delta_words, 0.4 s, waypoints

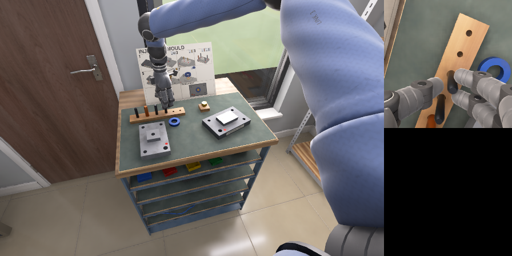R -138 532 739, 0 100 0, 54 0 -84, 11, tips 0 -17 176, 15 17 178, -15 16 178. Camera 618, 0 69 72, 100 0 0

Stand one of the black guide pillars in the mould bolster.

R down 15 tipaway 0 close 11t500507500i500494500m500492500
